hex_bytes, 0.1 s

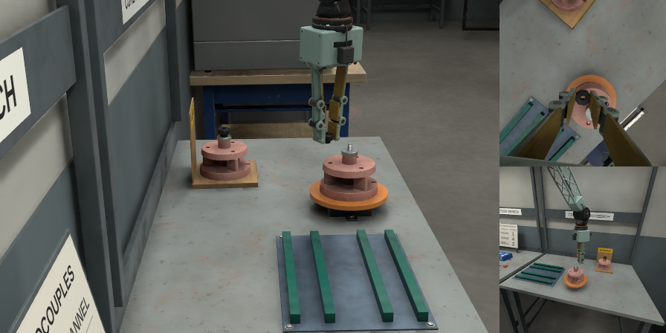R 169 500 1583, -3 100 1, 83 2 56, 30. Base. Camera 683, -1 35 94, 100 2 0

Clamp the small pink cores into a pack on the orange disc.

7658617C47FE7FA7BAE28800800800
